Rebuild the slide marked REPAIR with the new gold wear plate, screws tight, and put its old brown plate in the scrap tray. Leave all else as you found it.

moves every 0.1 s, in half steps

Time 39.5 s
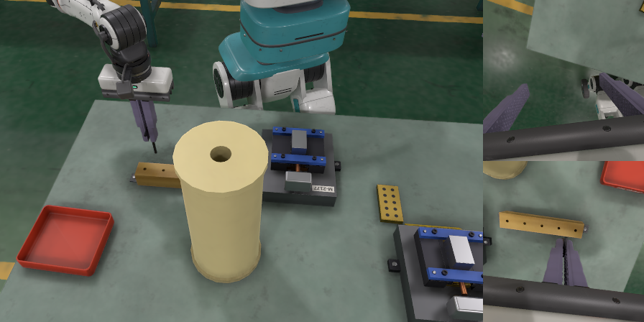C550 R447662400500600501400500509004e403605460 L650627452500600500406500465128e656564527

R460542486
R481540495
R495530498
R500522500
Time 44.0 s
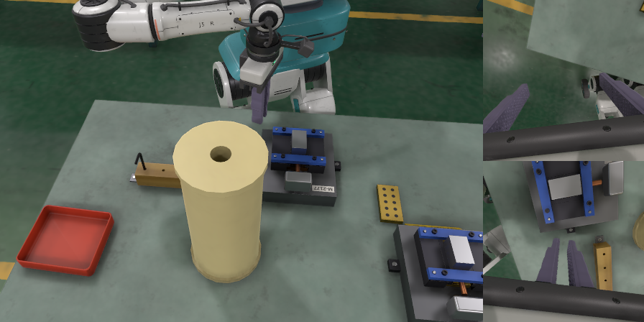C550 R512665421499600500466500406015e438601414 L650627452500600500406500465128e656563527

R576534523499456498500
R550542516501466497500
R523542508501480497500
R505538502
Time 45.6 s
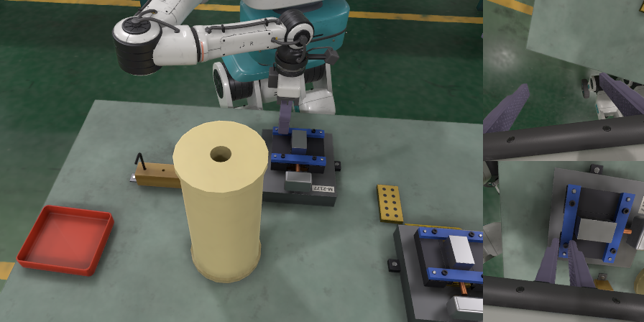C550 R526678426499600498491498400017e454606406 L650627452500600500406500465128e656564527

R497502467
R472502468
R461500484
R474500511
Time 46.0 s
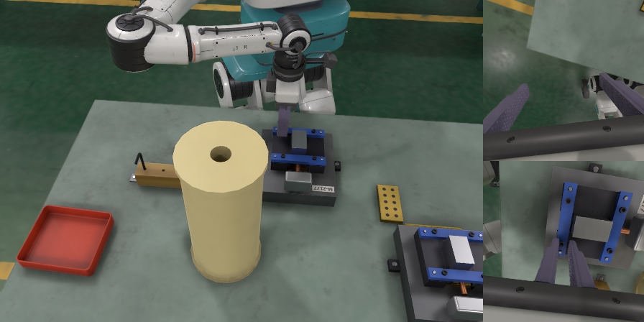C550 R523678424501600502493502400017e448607409 L650627453500600499407500465128e656564527

R500502532
R528502532
R540500514
R528500489
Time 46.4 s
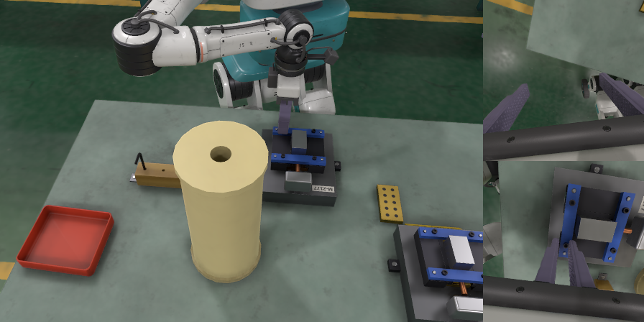C550 R524678426500600498491498400017e454607406 L649627452500600500406500465128e656564527

R499502466
R472502468
R459500484
R473502509
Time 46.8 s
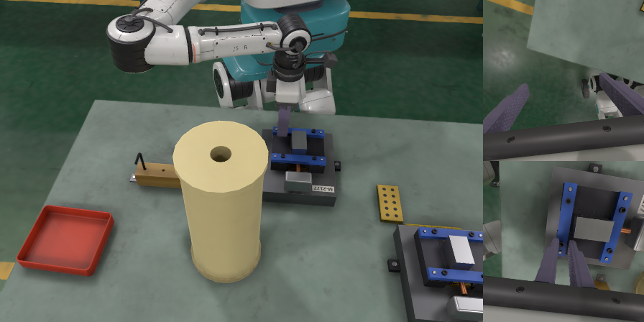C550 R524678424501600502493502400017e448608409 L650627453500600500407500464128e656564527

R500502532e521494494
R526502532
R540500514
R526500489
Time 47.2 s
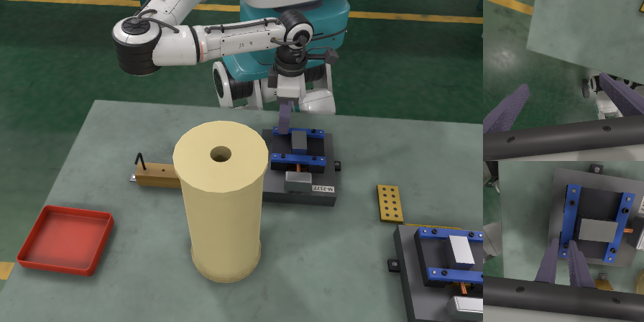C550 R526678426500600498491498400017e454607406 L649627452500600500406500465128e656563527

R497502467
R472500468
R461500484
R476500510
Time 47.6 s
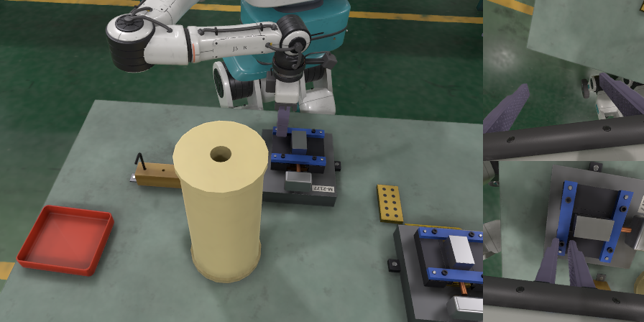C550 R522678424500600502493503400017e448607409 L650627453500600500407500465128e657564527

R501500530
R515500520
R517500493
R510500492
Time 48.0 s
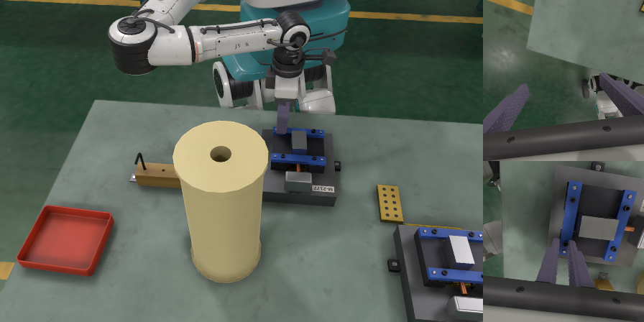C550 R524678426500600500492500400015e451607408 L650627452500600500406500465128e656563527

hold
hold
R487500484
R476500478
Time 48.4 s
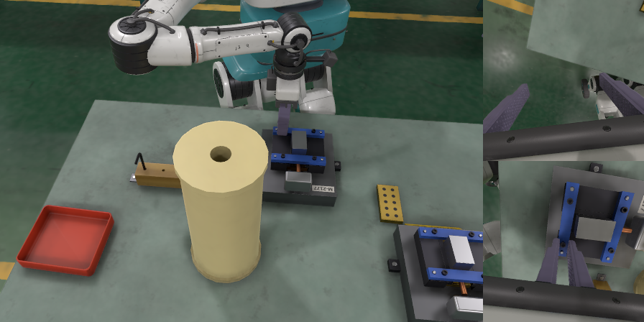C550 R524678425500600500492500400015e450607408 L650627452500600500406500465128e656563527

R488500507
R508500531e522492491
R531500533e547492483
R538500515e548502485
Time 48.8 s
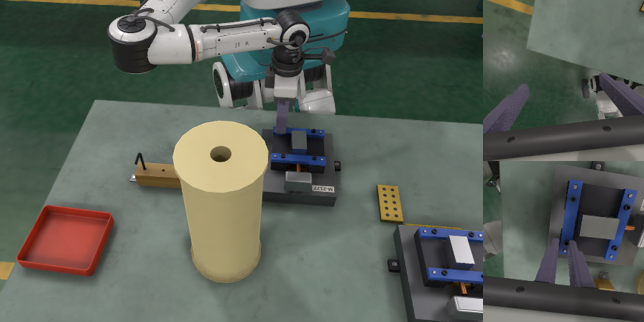C550 R524678426500600498491498400017e452606407 L650627452500600500406500465128e656564527

R520500490
R494502470
R485502480
R485500506
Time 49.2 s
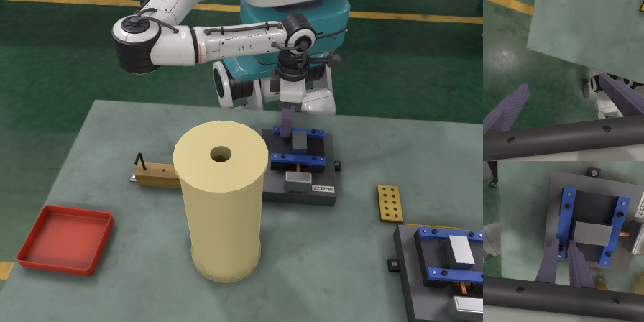C550 R526678424500600501492501400016e452607407 L650627453500600500407500465128e657563527

R490500508
hold
hold
hold
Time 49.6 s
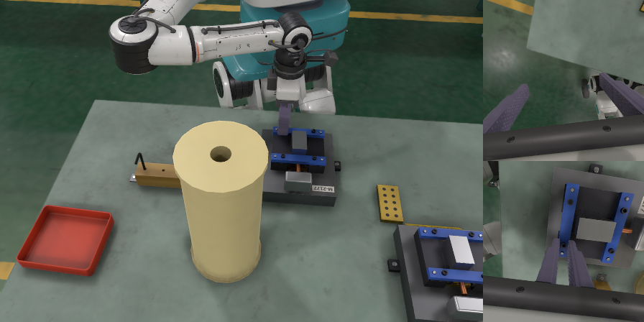C550 R524678425500600500492500400015e451607408 L650627452500600500406500465128e657563527

R499484503
R503468503
R518466501
R536474498
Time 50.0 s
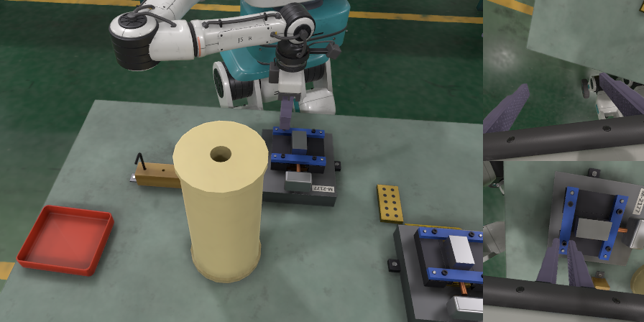C550 R525674425500600500492500400015e453605407 L650627452500600500406500465128e657563527

R565486495
R586498493
R573508494e573498488
R545518494
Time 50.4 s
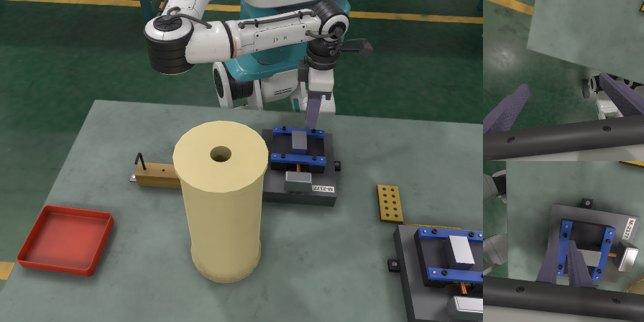C550 R541672424500600500492500400015e469604403 L650627452500600500407500465128e656564527

R519528494
R506532498
R500524500
R497512497
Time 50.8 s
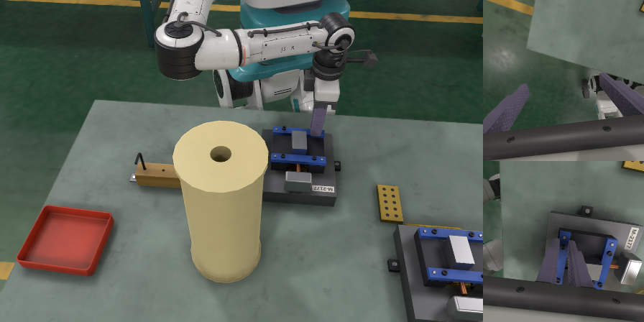C550 R544677423500600500492500400015e472607403 L650627452500600500406500465128e656564527

R486504486
R477502481
R485500506
R504500531
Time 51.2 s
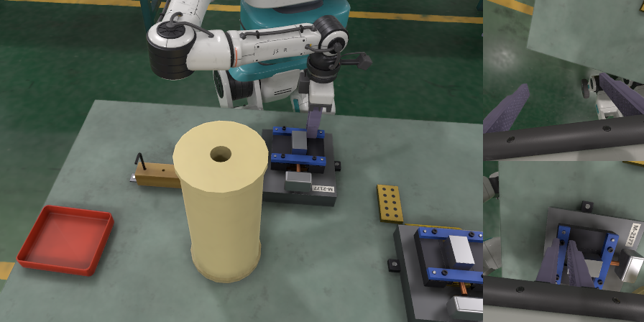C550 R541678423500600501492501400015e468607403 L650627452500600500407500465128e656564527

R528500532
R540500514
R528500489
R499502466
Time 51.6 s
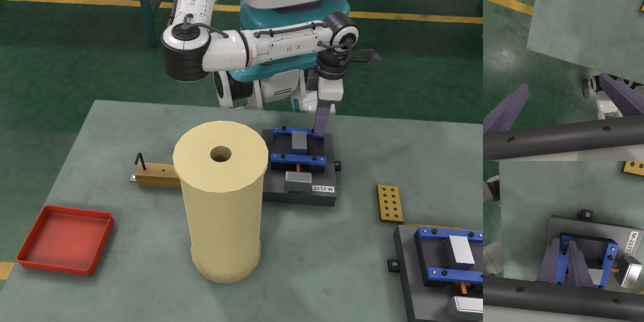C550 R546678424500600499492499400015e475607403 L650627452500600500406500465128e656564527

R472502468
R459500484
R470500510e486488502
R498502533e521488498
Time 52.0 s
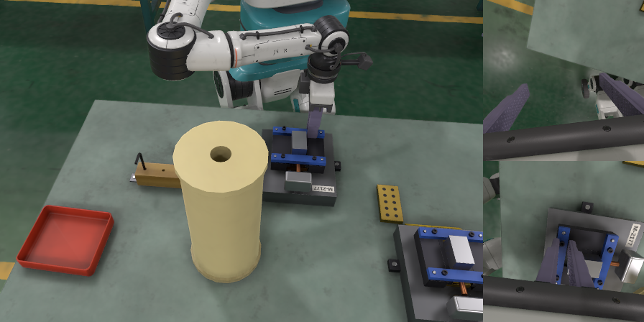C550 R541678423501600501492501400015e468607403 L650627452500600500406500465128e656564527

R526502532e544498497
R540500514
R526500489
R499502466
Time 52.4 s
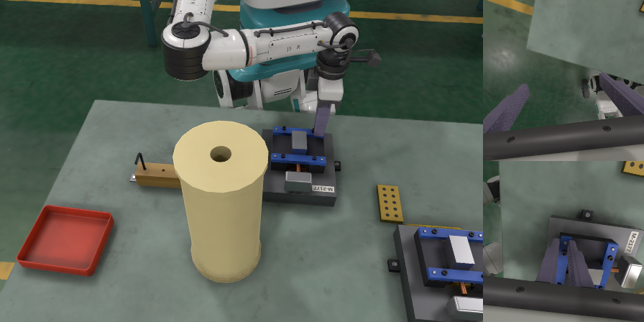C550 R546678424500600499492499400015e474607403 L650627452500600500406500465128e656564527

R471502466
R459500484
R471500509
R500502532
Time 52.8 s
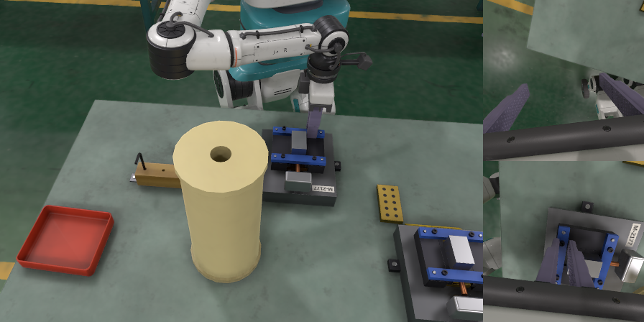C550 R541678423501600502492502400016e468607403 L650627453500600500407500465128e656564527

R528502532
R540500514
R526500489
R499502466
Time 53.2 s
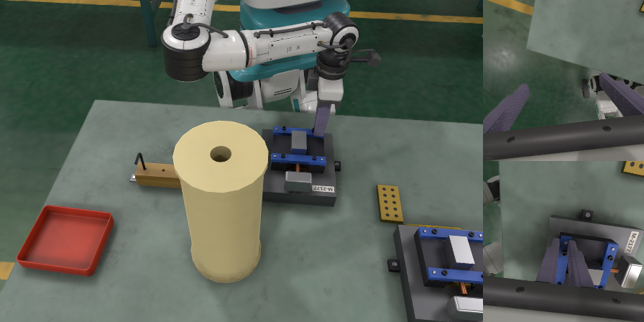C550 R546678424500600499492499400016e474607403 L650627452500600500406500465128e656564527

R472502468
R459500484
R470500510
R502500532e521492498
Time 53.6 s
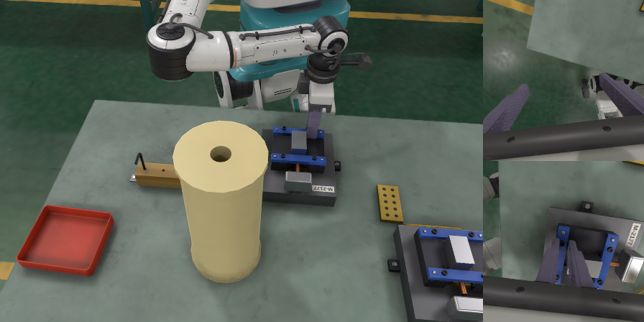C550 R541678423501600501492501400015e468608403 L650627452500600500406500465128e656564527

R528500532
R538500515
R520500490
R495500466
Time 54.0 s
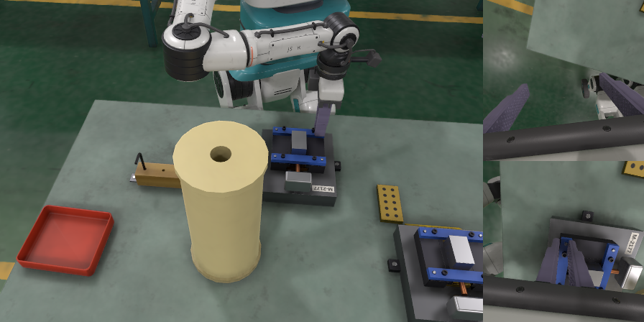C550 R547678424500600499492499400016e475607403 L650627452500600500406500465128e656563527

R471500466
R462500485
R478500509
R503500529
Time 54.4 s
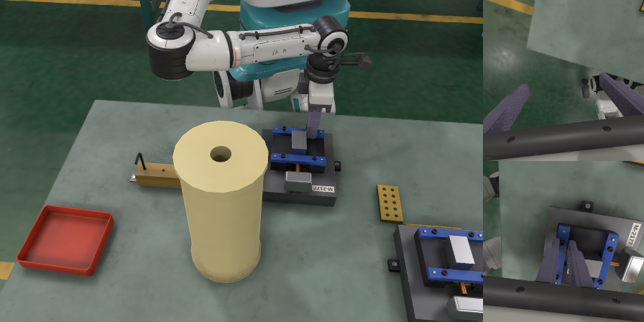C550 R541678423501600501492501400015e468608403 L650627452500600500406500465128e657563527

R516500517
R515500494
R510500492
R502500495
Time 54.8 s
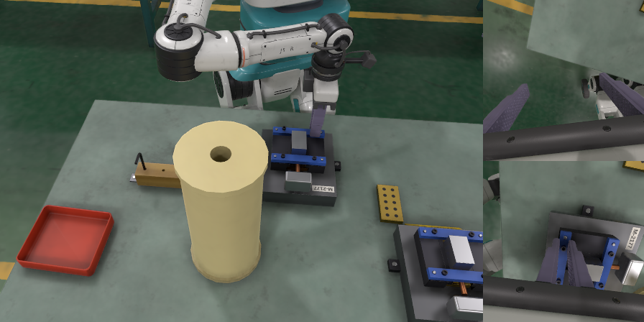C550 R544678424500600500492500400015e471608403 L650627452500600500406500465128e657563527

hold
hold
R496498500500500500509
R491494499500500500514
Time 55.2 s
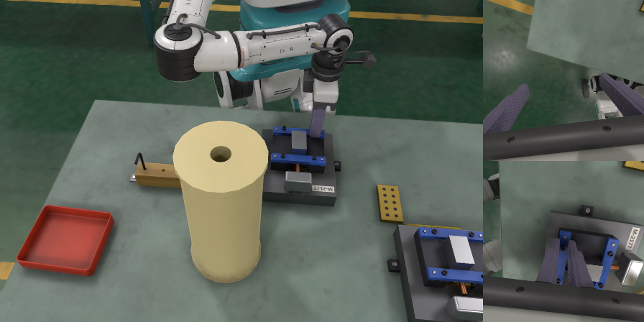C550 R544678423500600500492500400015e471608403 L650627452500600500406500465128e657563527

hold
R498498501
hold
R500502500
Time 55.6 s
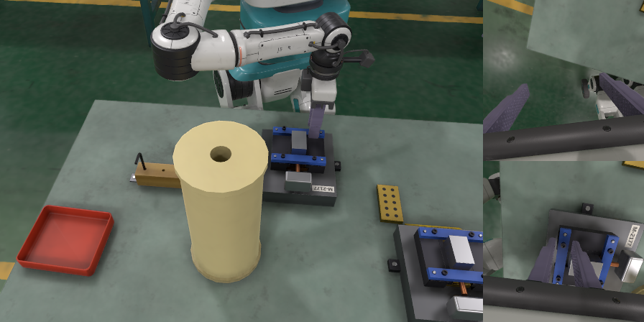C550 R543677423500600500492500400029e470607403 L650627452500600500406500465128e657563527

R500510500
R500518500
R500514500
R500508500
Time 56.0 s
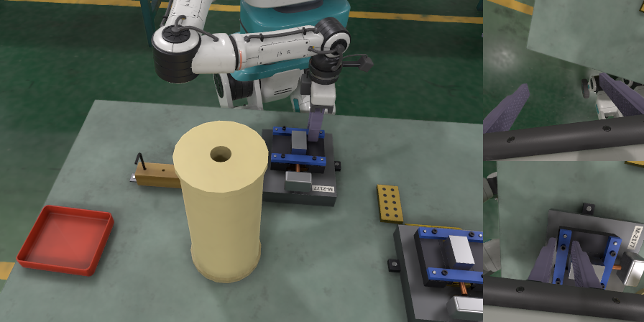C550 R542680423500600500492500400029e470609403 L650627452500600500406500465128e657563527

hold
hold
R500500500500500500471
hold
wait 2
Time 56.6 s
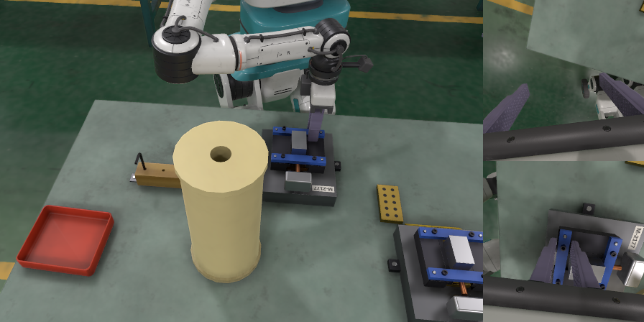C550 R542681423500600500492500400019e470609403 L650627452500600500406500465128e657563527

hold
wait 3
R500496500
R500492500
R500488500
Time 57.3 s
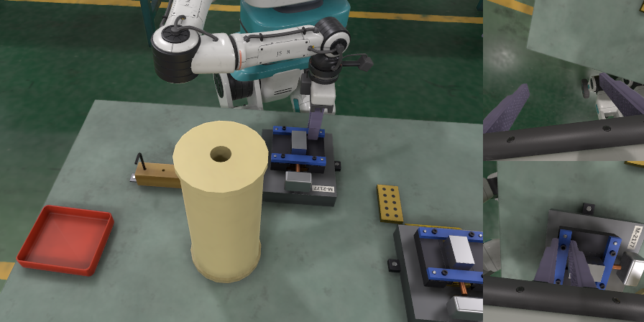C550 R542680423500600500492500400019e470609403 L650627452500600500406500465128e657563527

R500488500
R500490500
R500490500
hold
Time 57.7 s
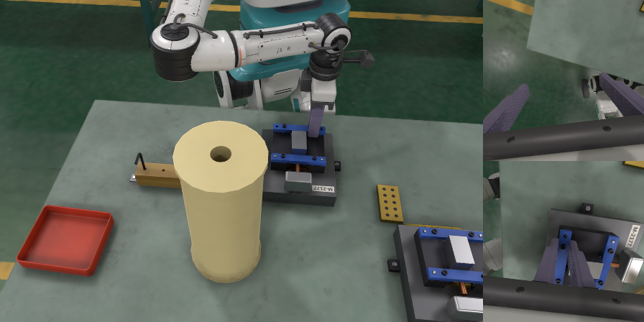C550 R542678423500600500492500400019e470608403 L650627452500600500406500465128e657563527

hold
hold
R500484500e502484499
R500468500
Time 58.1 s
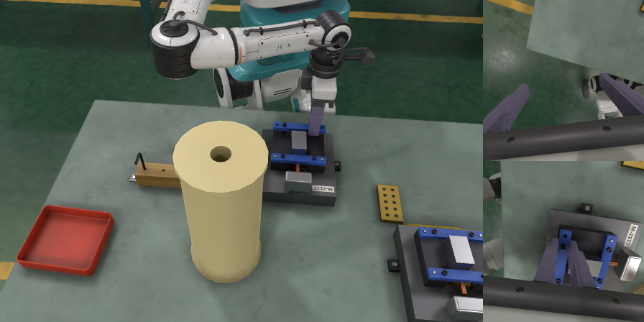C550 R543675423500600500492500400019e470606403 L650627452500600500406500465128e656564527

R500456500
R498454501
R486468502
R470484501
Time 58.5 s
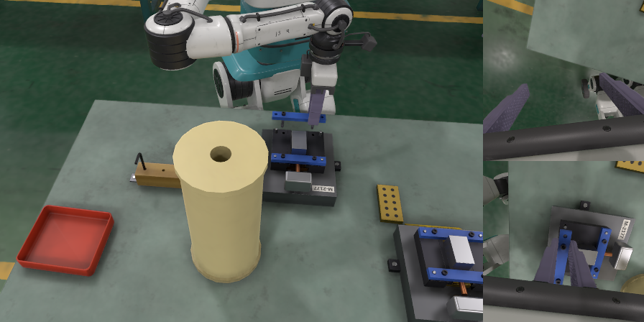C550 R540667424500600500492500400019e469602403 L650627452500600500406500465128e656564527

R443494504
R417498504501506502500
R410496481501532502500
R413494456501558502500
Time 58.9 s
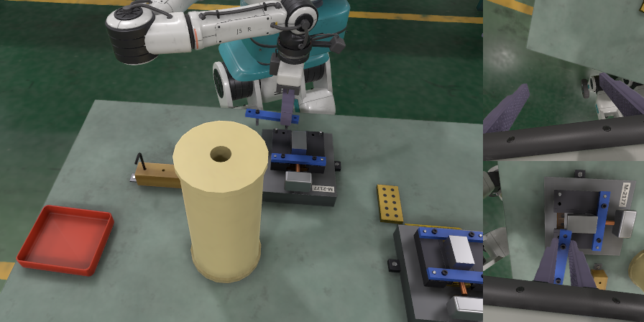C550 R523667421501600500475500403019e451602407 L650627452500600500406500465128e656564527

R413500445501570502500e402496545
R409508442501572502500
R409512442499572503500
R409514442499572503500
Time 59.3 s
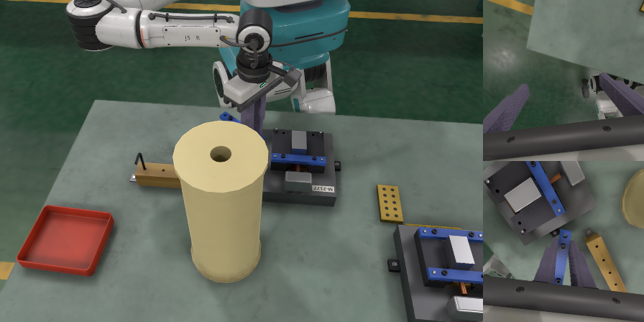C550 R503669408500600500428500431019e431603419 L650627452500600500406500465128e657563527

R411514441499572503500
R412516443500572500500
R412518443498570501500
R413520445499568503500
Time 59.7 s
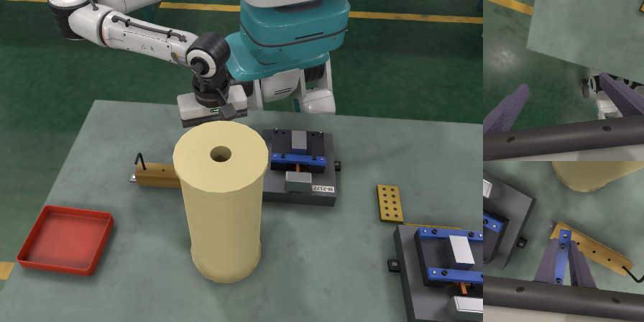C550 R483673395500600500402500480019e418605431 L650627452500600500406500465128e657563527

R430522455501560502500
R450528467500546500500
R473536483498524501500
R492542497
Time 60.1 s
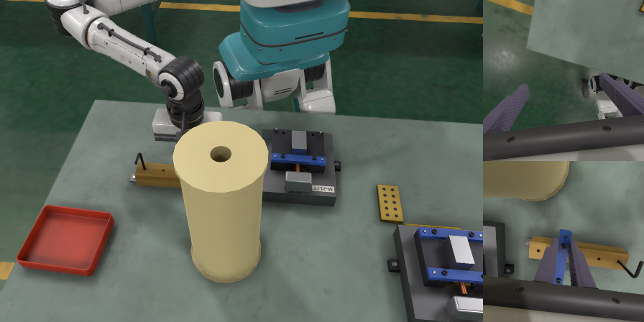C550 R473680389500600500400500508019e414606436 L650627452500600500406500465128e657563527

R500540500
R502534499
R502524499
R501512502
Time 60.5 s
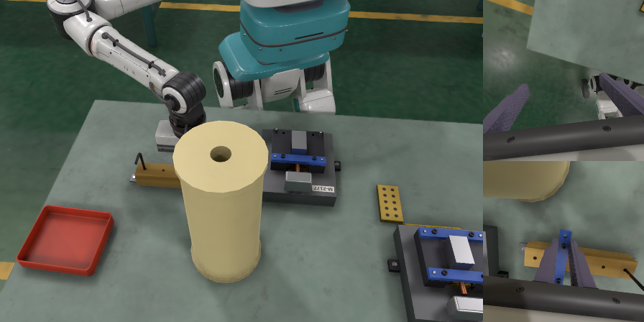C550 R473687389500600500400500508019e415608435 L650627452500600500406500465128e657563527

R501504502
hold
hold
R500502500500500500513
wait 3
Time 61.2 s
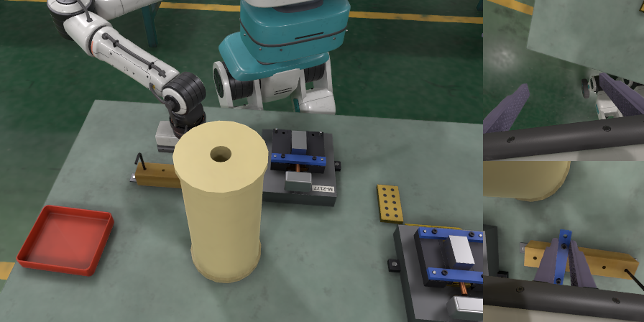C550 R474687389500600500400500508023e415608435 L650627452500600500406500465128e657563527

hold
hold
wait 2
R500476500
R503454501500500500520
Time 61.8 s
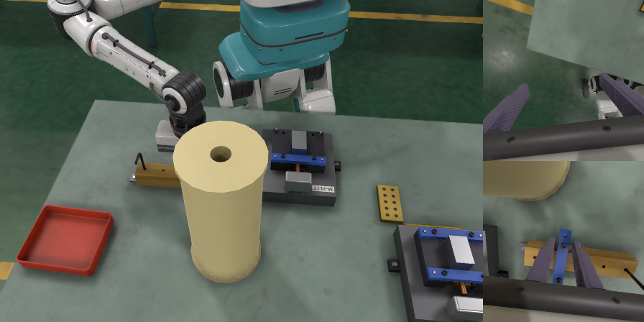C550 R474686389500600500400500508032e415607435 L650627452500600500406500465128e657563527

R518448508
R538454515e511488480
R562462524e525488466
R580470532e536492455
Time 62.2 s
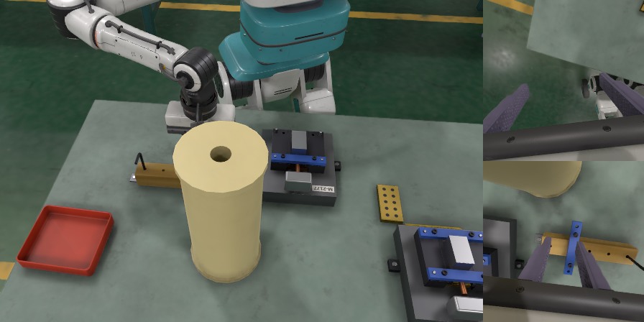C550 R480676392500600499400500508044e417605432 L650627452500600500406500465128e657563527

R586478536e545496451
R588482535e552496448
R588484535e559494448
R590486535e563494448
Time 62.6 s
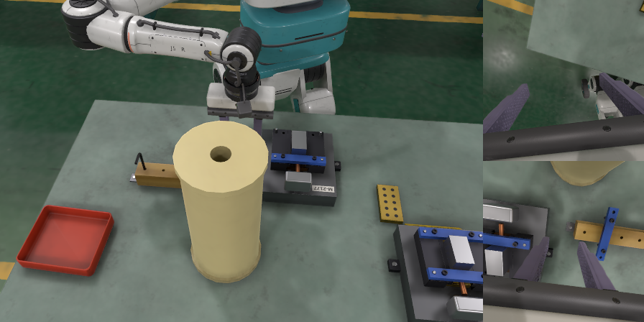C550 R501671401500600500400500508052e429604420 L650627452500600500406500465128e656563527

R590488535e573490451
R588490535
R588492535
R587494533
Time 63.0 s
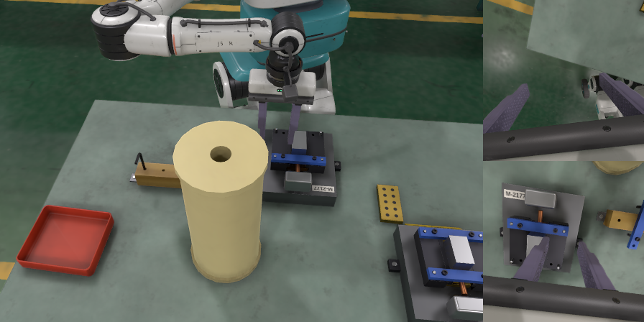C550 R521668408499600500400500508052e446602409 L650627452500600500406500465128e656564527

R570502530
R552506522
R526506511
R508502503
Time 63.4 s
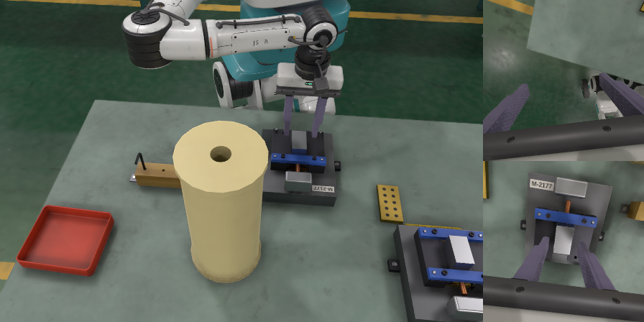C550 R533669413500600500400500508052e459603405 L650627452500600500406500465128e656564527

hold
hold
R498518496
R500536494
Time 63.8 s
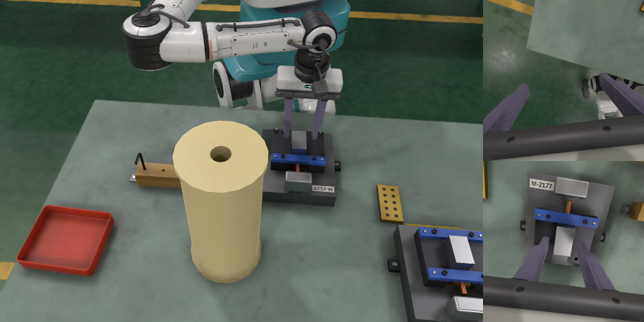C550 R533671413500600500400500508052e458603405 L650627452500600500406500465128e656564527

R500542496
R500540500
R500528500
R500516500e500502500
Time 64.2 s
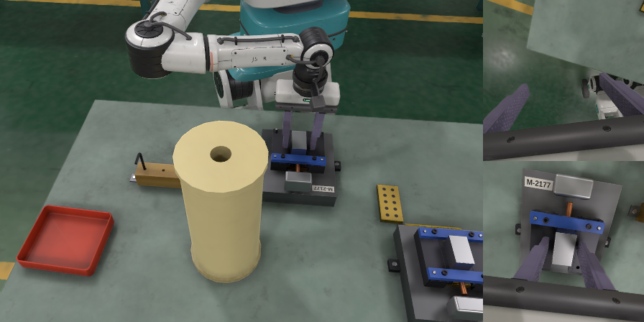C550 R533679413500600500400500508052e458608405 L650627452500600500406500465128e656564527

Re500496500
R500500500
hold
R500500500500502500460
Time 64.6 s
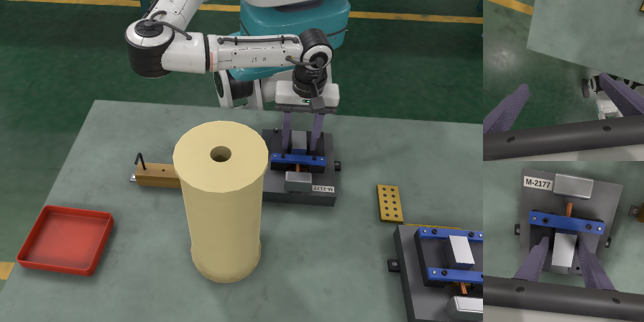C550 R533680413500600500400500508052e458607405 L650627452500600500406500465128e657563527

R500500500500502500460
R500500500500500500460
R500500500500498500460
R500500500500500500490
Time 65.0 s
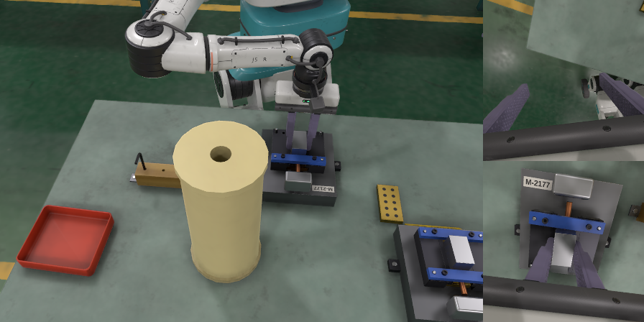C550 R533680413500600500400500508034e458607405 L650627452500600500406500465128e657563527

R500500500500500500490
R500500500500500500490
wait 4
R501500508
R502500521
R504500546
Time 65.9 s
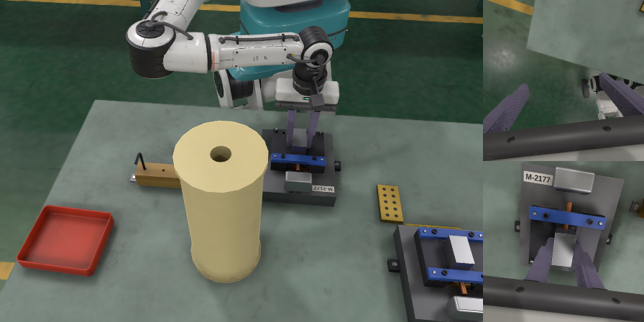C550 R533680416500600500400500508034e459607405 L650627452500600500406500465128e657563527

R505500565
R505500576
R505500576e534498495
R506500567
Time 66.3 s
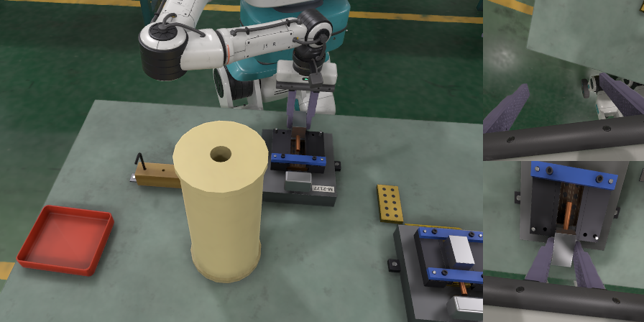C550 R535680432500600499400500508034e464608404 L650627452500600500407500465128e657563527

R504498552
R502488532
R503474514
R502460506
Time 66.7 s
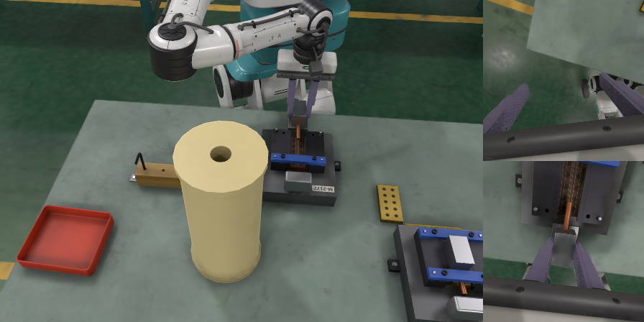C550 R535677438500600500400500508034e469607403 L650627452500600500406500465128e656563527

R505446502
R529446501
R556458501
R578482496
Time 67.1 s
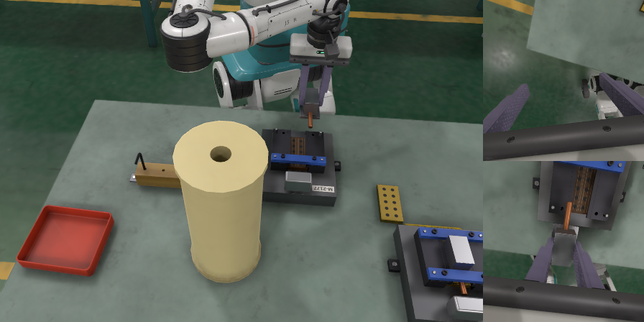C550 R544668439499600500400499508034e476602403 L650627452500600500406500465128e656563527

R591504489
R591524480
R586536471
R574548465e554520510
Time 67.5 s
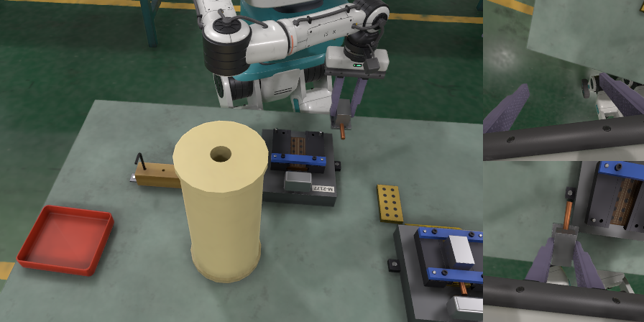C550 R563675434499600500400499508034e493605404 L650627452500600500406500465128e656563527

R563556463e546526512
R547552468e527528508
R528544478e516526507
R513540488e503520503
